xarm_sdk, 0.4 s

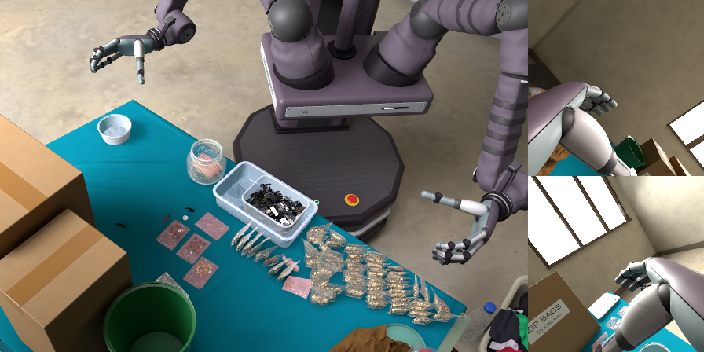R 17 -645 226, 89 -35 -27, -31 -93 20, 114, tips 15 -24 137, 21 109 141, 4 110 141, -13 110 136, -28 111 118. L 669 -11 363, -15 -99 0, -99 15 -4, 114, tips 15 24 137, 21 -109 141, 4 -109 141, -13 -110 136, -28 -111 118. Camera 1230 -526 1210, -63 17 -76, 16 98 9
right.set_servo_cartesian([17.3, -644.8, 226.1, 144.1, -70.3, 15.9])
right.set_gripper_position(850)
right.move_thumb(15.1, -24.4, 137.4)
right.move_index(21.0, 109.3, 140.6)
right.move_middle(4.0, 109.5, 140.5)
right.move_ring(-12.5, 110.0, 135.9)
right.move_little(-28.1, 111.1, 118.1)
left.set_servo_cartesian([669.0, -11.2, 363.4, -92.7, -87.7, 174.1])
left.set_gripper_position(850)
left.move_thumb(15.0, 24.4, 137.4)
left.move_index(21.1, -109.3, 140.6)
left.move_middle(4.0, -109.3, 140.5)
left.move_ring(-12.6, -110.0, 135.9)
left.move_little(-28.0, -111.1, 118.1)

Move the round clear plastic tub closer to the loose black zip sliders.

right.set_servo_cartesian([-0.6, -674.2, 171.9, 167.9, -59.0, 7.2])
right.move_index(21.1, 109.2, 140.6)
right.move_ring(-12.6, 110.0, 135.9)
left.set_servo_cartesian([669.2, -11.7, 363.2, -91.4, -87.7, 172.8])
